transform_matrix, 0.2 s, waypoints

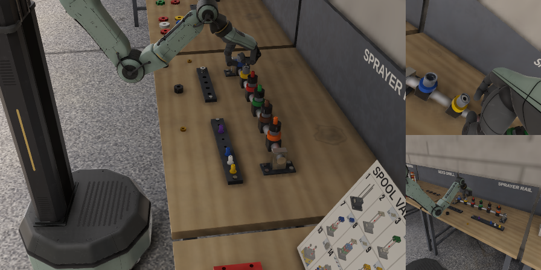R 682 -6 926, 3 3 -100, 100 6 3, 15, tips 22 32 129, 23 80 130, 8 52 89, -13 48 80. Base. Camera 502 -1509 1685, 2 82 -58, 100 -3 -1
matrix: -0.064 0.997 0.031 0.682 0.997 0.063 0.034 -0.006 0.032 0.033 -0.999 0.926; gripper: 0.015; thumb: 0.022 0.032 0.129; index: 0.023 0.080 0.130; middle: 0.008 0.052 0.089; ring: -0.013 0.048 0.080
base: 0.000 0.000 0.000

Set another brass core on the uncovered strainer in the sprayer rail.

matrix: -0.019 1.000 -0.004 0.646 0.999 0.020 0.035 -0.042 0.035 -0.003 -0.999 0.928; thumb: 0.023 0.031 0.128; ring: -0.013 0.048 0.079
